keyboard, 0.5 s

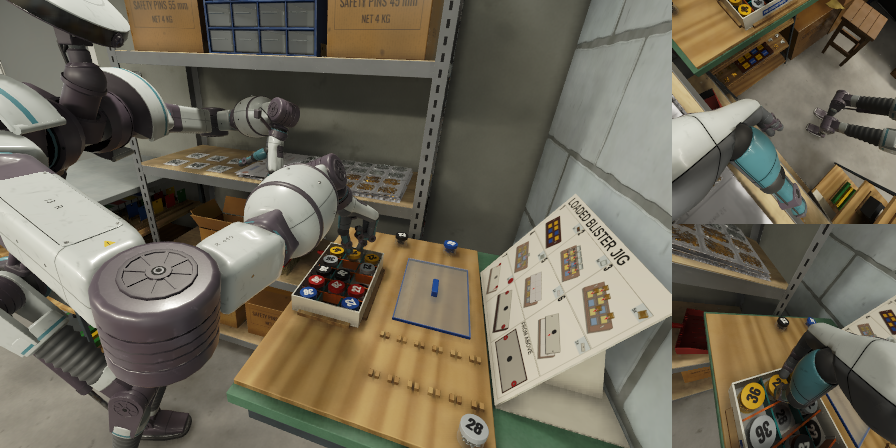R 70 440 760, -2 100 4, 90 0 43, 4, tips 21 39 154, 24 72 155, 9 55 83. L -280 368 1078, -73 67 13, -52 -67 52, 119, tips 21 14 152, 30 -130 154, 6 -130 154. Base. Camera 1352, 2 44 90, 100 -4 0

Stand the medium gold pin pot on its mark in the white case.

R> f1 x4 middle 0 0 1
